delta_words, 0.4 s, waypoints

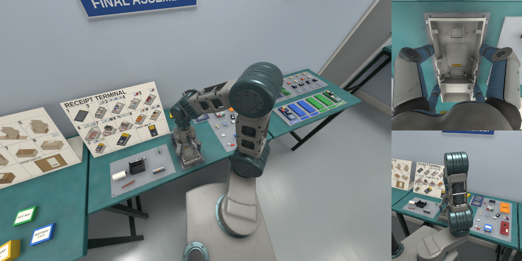R -54 640 377, 0 100 0, -93 0 38, 127, tips 0 -73 158, 73 0 158, 0 73 158, -73 0 158. Base. Camera 676, 0 81 59, 100 0 0

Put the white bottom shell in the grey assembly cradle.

R down 1 tipaway 0 open 14t500492500i508500500m500508500r492500500 B500500500
